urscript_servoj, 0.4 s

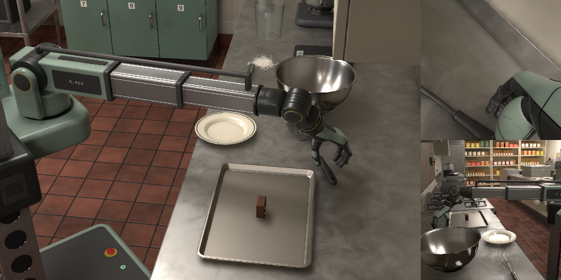R joints 56 91 191 185 23 -62 -40, 591 -666 36, 0 2 -100, 93 -36 -1, 39, tips 15 20 124, 21 73 125, 4 74 125, -13 74 122. Torso joints 614. Camera -497 -1685 1073, 47 69 -55, 82 -58 -2
servoj([0.9774, 1.5924, 0.191, 0.185, 0.4044, -1.0872, -0.6974])
rq_move(152)
set_thumb([0.015, 0.020, 0.124])
set_index([0.021, 0.073, 0.125])
set_middle([0.004, 0.074, 0.125])
set_ring([-0.013, 0.074, 0.122])
set_torso([0.614])

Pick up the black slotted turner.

servoj([0.9767, 1.5645, 0.187, 0.181, 0.3896, -1.0454, -0.6632])
rq_move(153)
set_middle([0.004, 0.073, 0.125])
